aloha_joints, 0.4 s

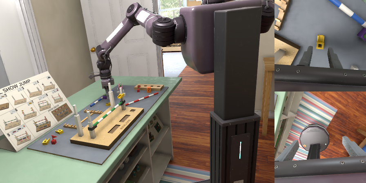R joints 122 36 -106 113 -84 25 165, 420 -136 1099, 0 0 -100, 0 -100 0, 110. L joints 108 10 132 88 45 19 74, 425 505 885, 0 0 -100, 99 -12 0, 37. Torso joints 765. Base. Camera -910 471 1379, 93 -10 -34, -15 -98 -11
[1.887, 0.178, 2.311, 1.538, 0.781, 0.339, 1.287, 0.34, 2.130, 0.633, -1.848, 1.979, -1.458, 0.433, 2.878, 1.00, 0.765, 0.000, 0.000, 0.000]

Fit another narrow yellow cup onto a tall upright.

[1.805, 0.176, 2.313, 1.493, 0.802, 0.290, 1.327, 0.34, 2.130, 0.632, -1.848, 1.978, -1.459, 0.434, 2.877, 1.00, 0.765, 0.000, 0.000, 0.000]
